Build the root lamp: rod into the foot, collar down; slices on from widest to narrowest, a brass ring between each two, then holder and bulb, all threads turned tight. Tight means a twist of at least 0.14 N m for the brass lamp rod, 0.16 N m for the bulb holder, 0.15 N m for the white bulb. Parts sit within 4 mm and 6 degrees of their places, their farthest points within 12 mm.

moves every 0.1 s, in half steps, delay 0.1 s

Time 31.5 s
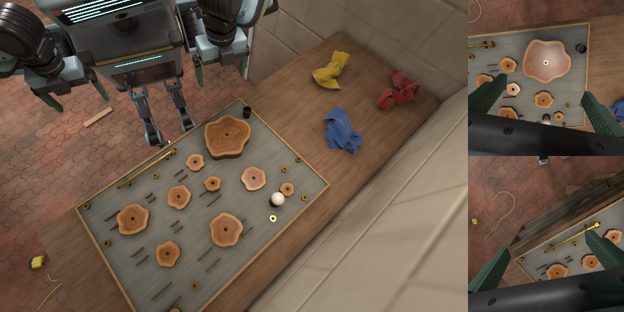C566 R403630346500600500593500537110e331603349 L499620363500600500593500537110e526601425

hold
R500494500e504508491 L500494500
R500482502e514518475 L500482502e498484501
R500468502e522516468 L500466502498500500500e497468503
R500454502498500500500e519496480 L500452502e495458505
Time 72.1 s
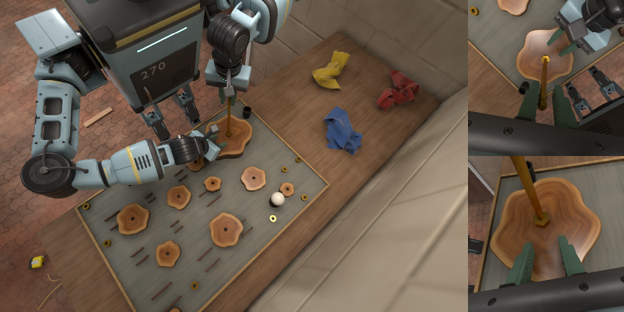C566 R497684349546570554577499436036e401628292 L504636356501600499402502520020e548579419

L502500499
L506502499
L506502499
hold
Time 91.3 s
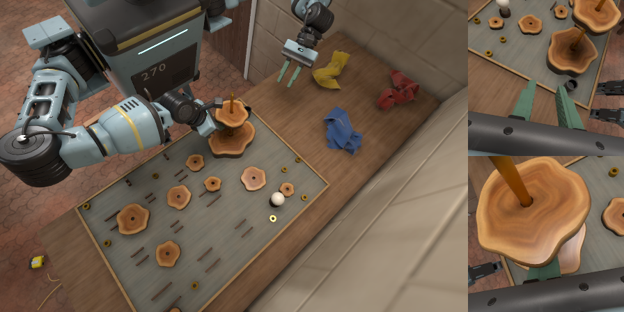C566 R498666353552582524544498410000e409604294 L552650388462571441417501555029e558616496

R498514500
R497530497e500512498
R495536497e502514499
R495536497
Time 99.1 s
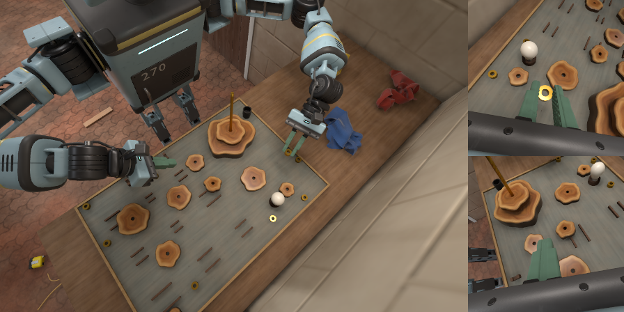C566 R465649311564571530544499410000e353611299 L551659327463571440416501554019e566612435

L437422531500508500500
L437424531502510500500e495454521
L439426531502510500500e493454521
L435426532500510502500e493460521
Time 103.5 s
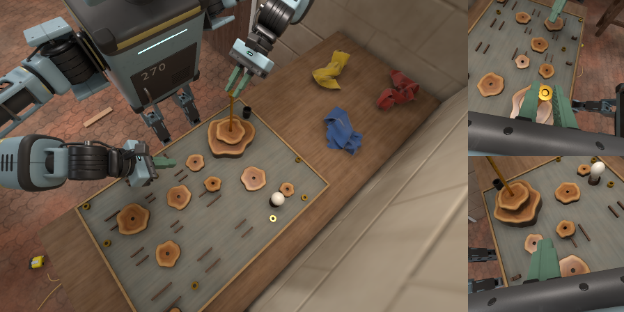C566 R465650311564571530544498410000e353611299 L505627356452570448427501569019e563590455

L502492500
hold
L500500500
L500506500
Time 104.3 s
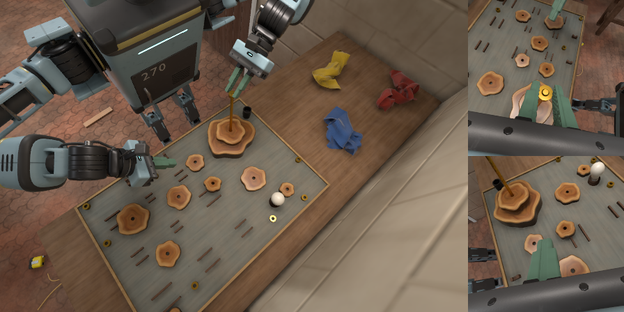C566 R465649311564571530544498410000e353611299 L505627356452571448427501569019e563590455

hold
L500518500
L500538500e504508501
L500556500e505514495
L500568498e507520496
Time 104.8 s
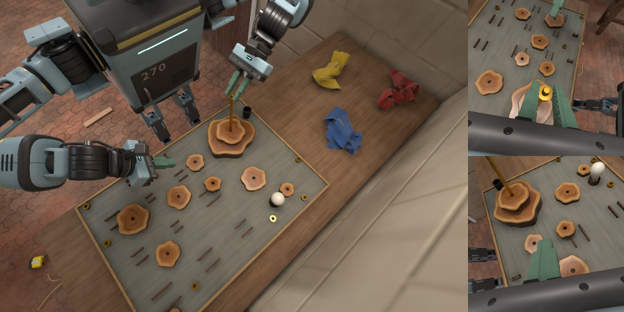C566 R465649311564571530544498410000e353611299 L505632356452571448427501569019e564591454

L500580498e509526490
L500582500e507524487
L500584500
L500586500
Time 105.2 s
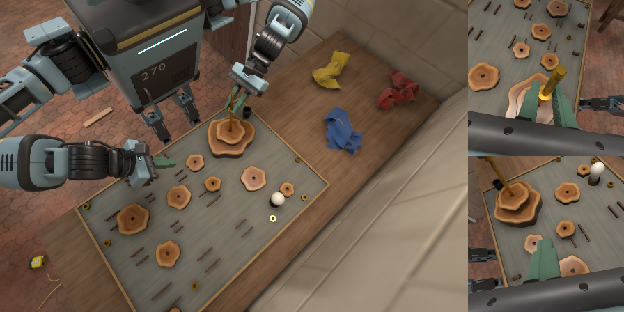C566 R465649311564571530544498410000e353611299 L505648356452571448427501569019e565596452

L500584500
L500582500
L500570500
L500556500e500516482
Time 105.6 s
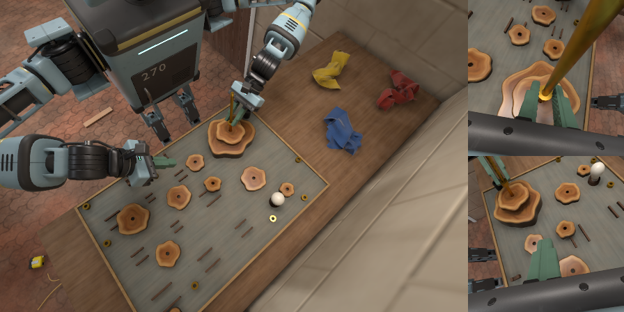C566 R465649311564571530544498410000e353611299 L505667356452571448427501569019e567603448

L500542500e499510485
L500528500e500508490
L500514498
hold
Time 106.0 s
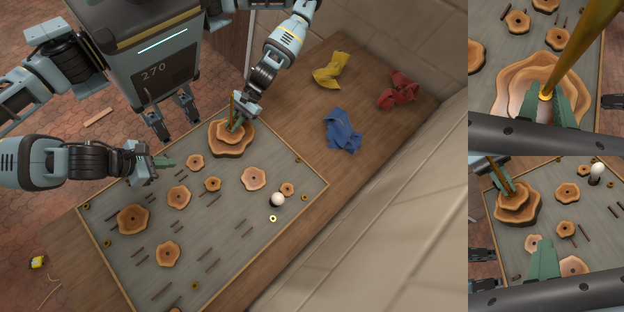C566 R465649311564571530544498410000e353611299 L505677356452571448427501569019e567606445

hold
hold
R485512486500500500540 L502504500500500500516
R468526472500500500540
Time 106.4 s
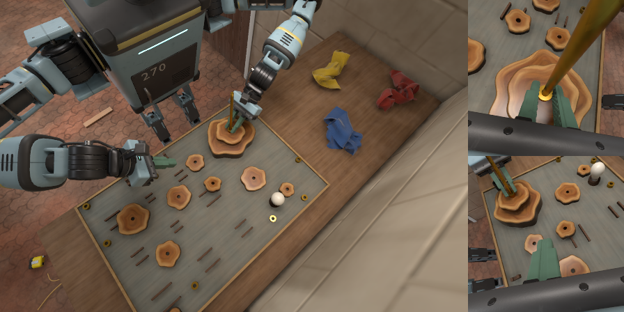C566 R465649311564571530544498410000e353611299 L505677356452571448427501569019e567606445

R452536460500500502540
R443542452499500504540 L502496500
R437546446501498504540 L511480513
R435550446501498504540 L525464526
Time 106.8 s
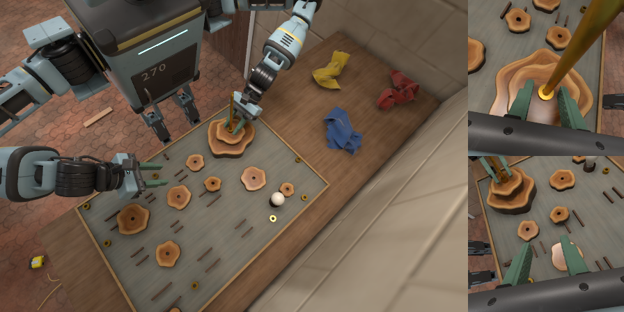C566 R456657303563572530544499410049e345615303 L506677356452571448427501569035e567607445

R435550446499500504540 L541454536500496500500
R435550446499500506532 L553450545500494500500
R433548445 L566456550502492500500
R435548446499498504500 L576462551502492500500e488510596
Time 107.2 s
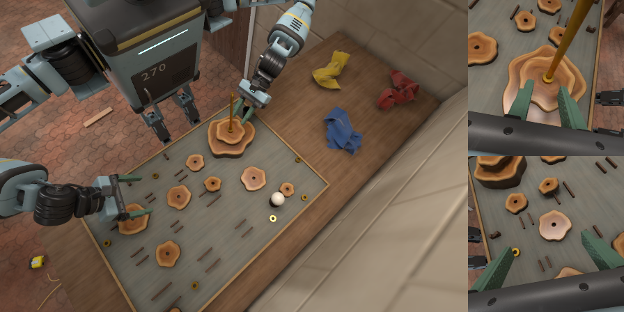C566 R441668291560574531545500411106e339619308 L514668364453571447425501567035e568607461

R440546449499498506500 L581466550500492500500e483512591
R447542455 L583466550500490500500e479516581
R457534465 L583468550500490500500e477520573
R469522474500500502500 L579466549500492500500
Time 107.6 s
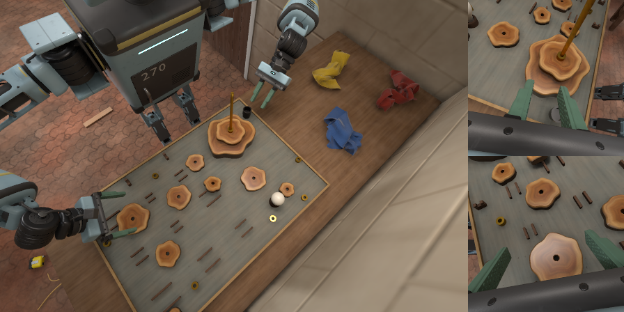C566 R427678280558575531546501411110e336621310 L532660375457571444421500561035e564610481

R485512486 L575468546500492500500
L569474541500492500500
R500500500 L554478531500494500500
L538484523
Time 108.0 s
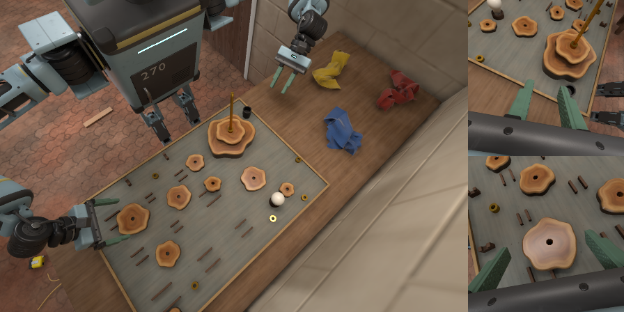C566 R423681276557576531546502411110e336621310 L548653385460570441417501556035e559614494

L520492513
hold
hold
hold
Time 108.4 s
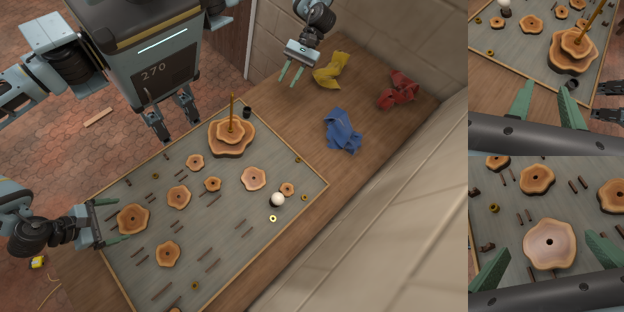C566 R423681276557576531546502411110e336621310 L553651389461570440417501555035e558615496

L500500500
R502502500
R513512507501500502500
R524526512505500503500
R522538511505500503500
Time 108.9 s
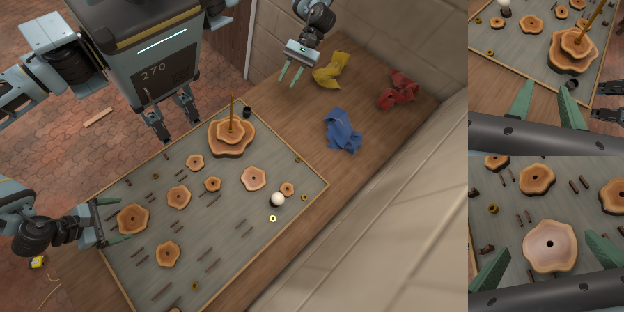C566 R425683277557576532546503411110e337621309 L553650389461570440417501555035e558615496

R513544507503500503500
R505540503
R500528500
R500514500
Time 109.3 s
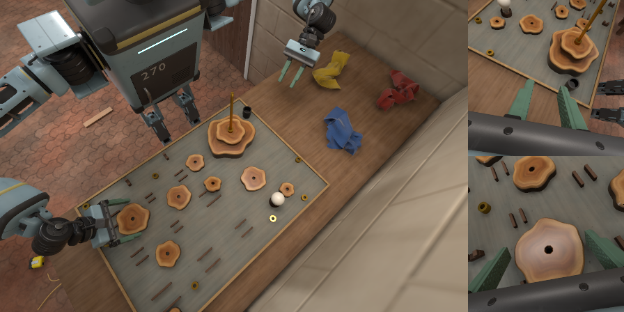C566 R428691279555576534546506411110e341622306 L553651389461570441417501555035e558615496

hold
R500500500
hold
R500500500502500500460
R500500500502500500460
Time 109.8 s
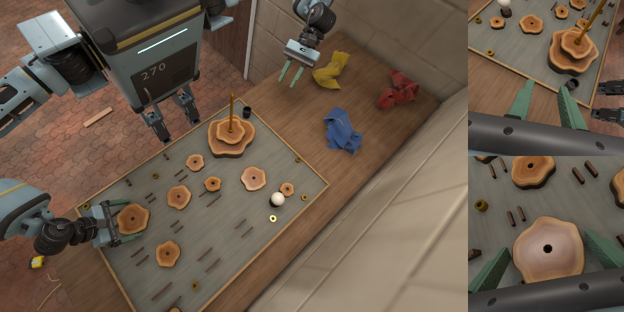C566 R427692279555576534546506411110e341623306 L553650389461570440417501555035e558615496

R500500500500500500460
R500500500500500500490
R500500500500500500490
R500500500500500500490
R500496500
R501474502
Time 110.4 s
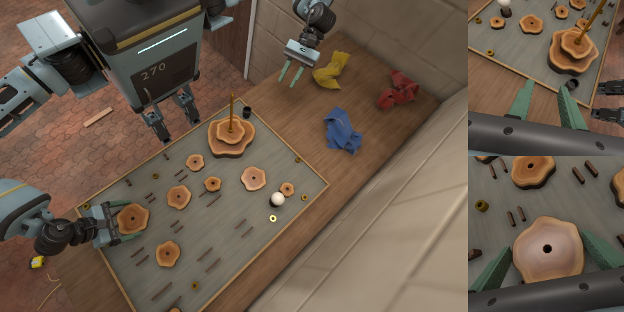C566 R427692279555576534546506411102e341623306 L553651389461570441417501555035e558615496

R506450508
R520438527
R538438550499498498500 L500500500
R549440565
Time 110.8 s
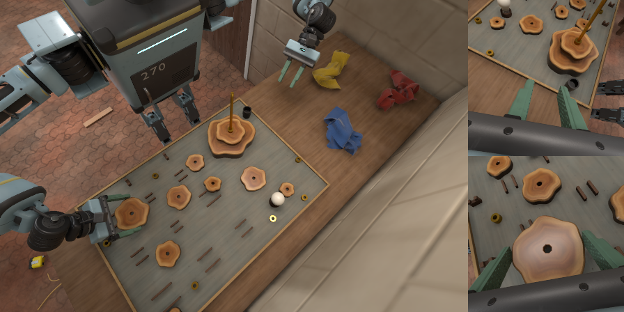C566 R431682283555576534546506411102e339621307 L553650388461570440417501555035e558615496

R554444570501498496500
R555444570501498496500e508484492
R555444572501498496500
R555442572499498496500
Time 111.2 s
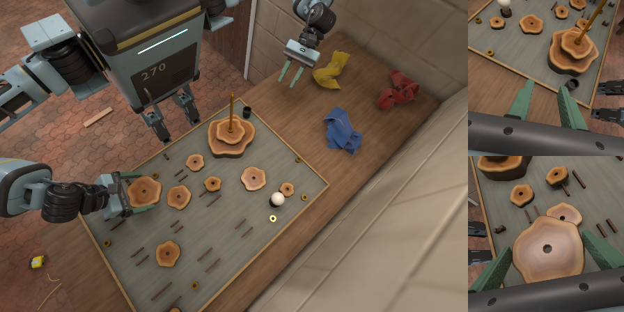C566 R443669298557575534547504412102e339619307 L553651388461570441417500555035e558615496

R555444572
R555444572500496498500
R555444572501496496500
R555444570e542468477
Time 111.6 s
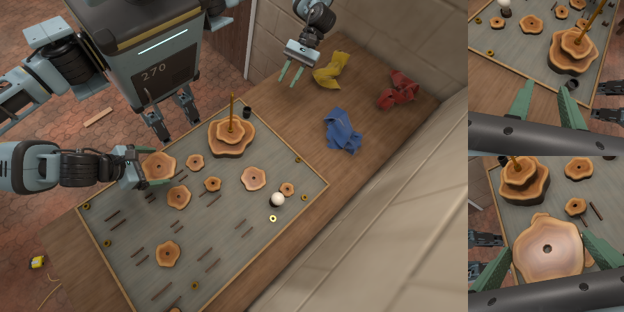C566 R455657314557574535549503413102e345615303 L553650388461570440417501555035e558615496

R553444572501498496500e548460478
R553444572499498496500
R554444570499498496500
R555444570
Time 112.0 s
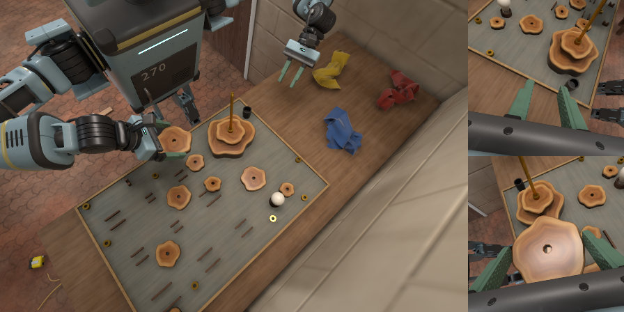C566 R467644330559573535550501414102e356607298 L553650388461570441417501555035e558615496

R555444572500498498500
R555444572499496496500e575440495
R554444570e573436505
R549448565501498496500e568444510
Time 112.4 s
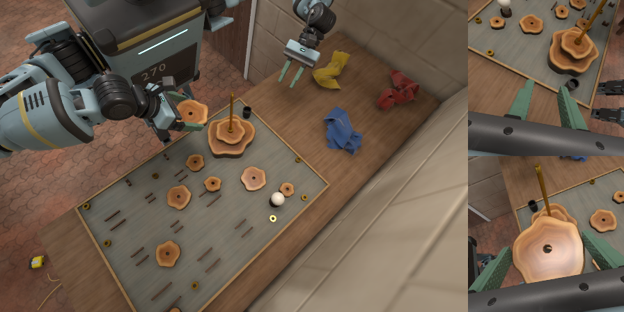C566 R479632346559572536552500415102e373596296 L553651388461570441417501555035e558615496

R544452559
R536462547
R527472535
R514484518
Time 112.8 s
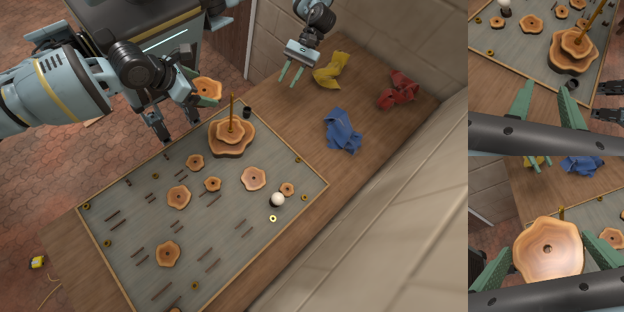C566 R488623358560571536553499415102e387584298 L553651388461570441417500555035e558615496

R503496505
hold
hold
hold
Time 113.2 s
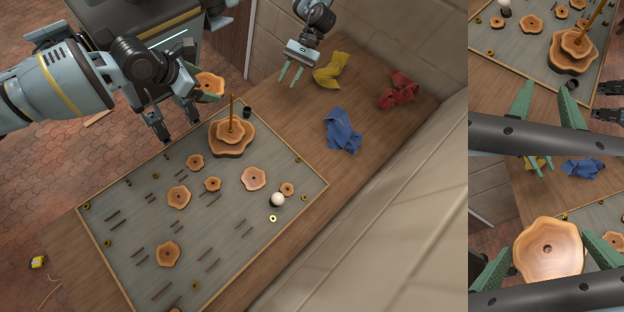C566 R489622359560571537553499415102e390583299 L553650388461570441417501555035e558615496

hold
R527500500
R554502498
R570504500
R572504500
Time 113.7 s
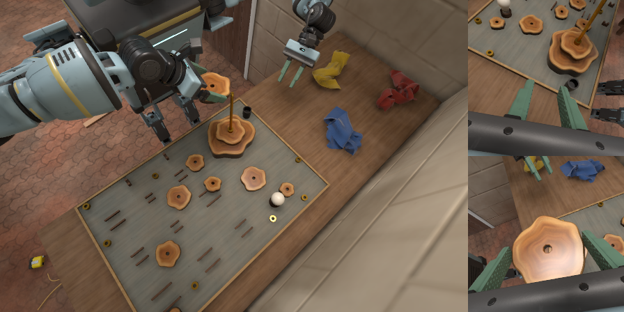C566 R495622359560571537553499415102e395582299 L553650388461570441417501555035e558615496

R554508498
R531510499
R513508499
hold
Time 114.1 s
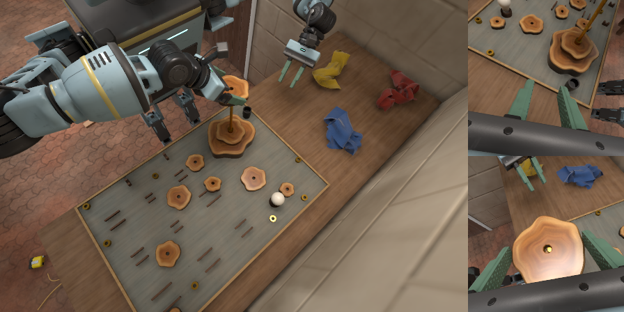C566 R507624359560571537553499415102e406583301 L553651388461570441417501555035e558615496

R500500500
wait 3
R500502500
R500506500
R500508500e500496502
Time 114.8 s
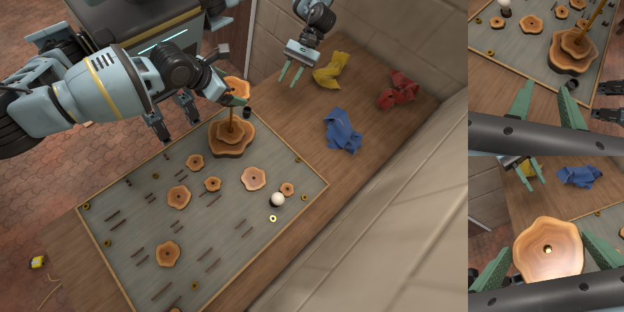C566 R507624359560571537553499415102e407583301 L553650388461570441417501555035e558615496

R500508500
hold
R500504500
hold
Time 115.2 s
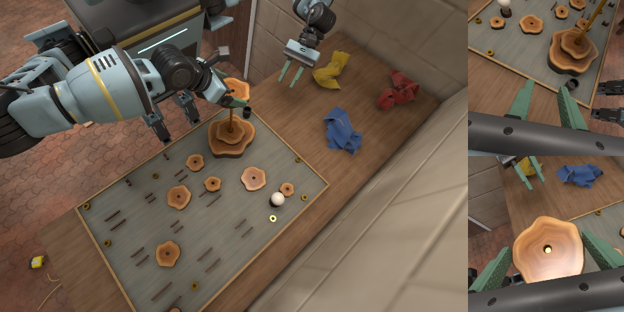C566 R507626359560571537553499415102e407583301 L553651389461570441417500555035e558615496

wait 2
R500500500
R498504500
R498512500
R500516500
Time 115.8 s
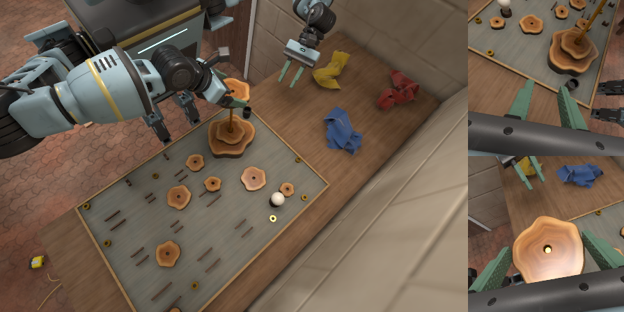C566 R507627359560571537553499415102e407583301 L553650388461570441417501555035e558615496

R500510500
hold
hold
R500502500
R500504500
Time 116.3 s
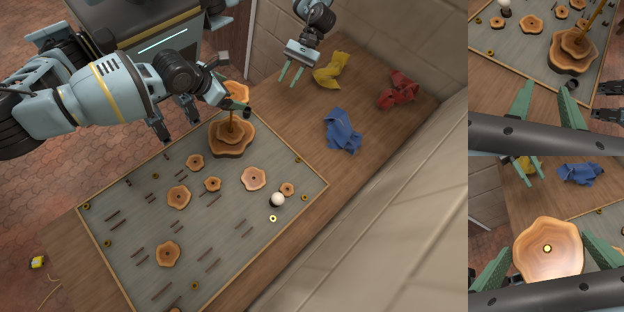C566 R507629359560571537553499415102e407584300 L553650388461570441417501555035e558615496

R500504500
hold
hold
R500520500
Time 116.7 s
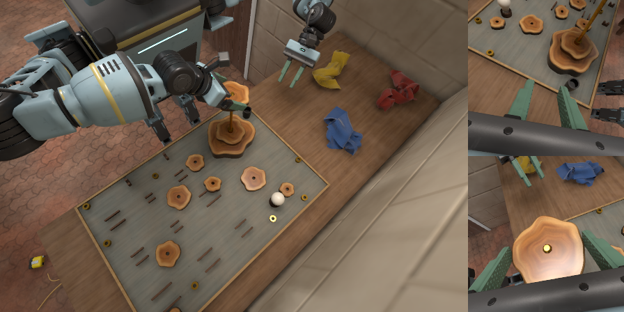C566 R507629359560571537553499415102e407584300 L553651388461570441417501555035e558615496

R500542500
R500564500
R500578500e514518495
R500586500e517520496 Le502498500
